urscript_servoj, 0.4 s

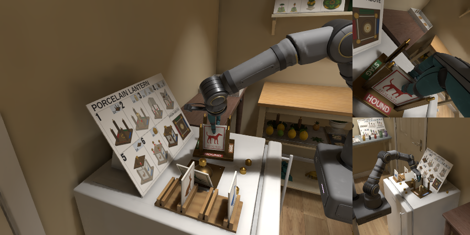R joints -28 35 -10 85 -37 76 119, 516 46 109, 2 -10 -100, 9 -99 10, 1, tips 11 32 105, 18 45 106, 4 46 106. Torso joints 541. Base. Camera 344 728 459, 39 -83 -40, -91 -41 -3
servoj([-0.4918, 0.6043, -0.1683, 1.4866, -0.6404, 1.3272, 2.0762])
rq_move(253)
set_thumb([0.011, 0.032, 0.105])
set_index([0.018, 0.045, 0.106])
set_middle([0.004, 0.046, 0.106])
set_torso([0.541])
set_base([0.000, 0.000, 0.0000])

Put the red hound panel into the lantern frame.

servoj([-0.4932, 0.6207, -0.1692, 1.5018, -0.6414, 1.3002, 2.0960])
set_thumb([0.012, 0.033, 0.105])
set_index([0.018, 0.046, 0.106])
